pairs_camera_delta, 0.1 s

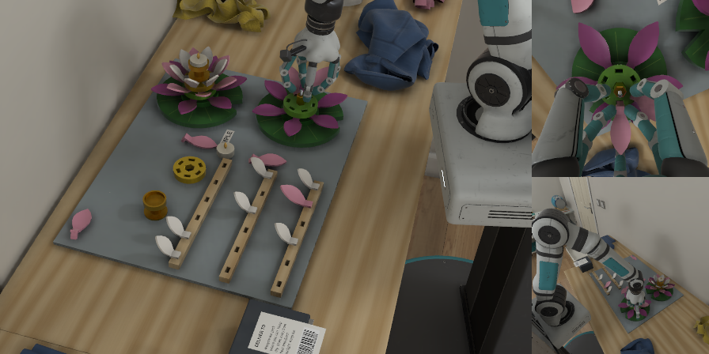R 96 -200 1842, -11 75 66, 16 -64 75, 73, tips 0 -37 146, 35 -11 146, 8 11 147, -49 68 147, -13 -5 146. Base. Camera 1246, 3 -71 -71

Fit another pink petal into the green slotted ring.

position x=+0 y=+2 z=+0 rotation rx=+0.1 ry=+0.0 rz=+0.1 grip=-3 thumb thumb_x=+0 thumb_y=+0 thumb_z=+0 index index_x=+0 index_y=+0 index_z=+0 middle middle_x=-3 middle_y=-3 middle_z=-2 ring ring_x=+0 ring_y=-1 ring_z=+0 little little_x=+4 little_y=+2 little_z=-2 | base forward=+0 left=+0 turn_left=+0.0
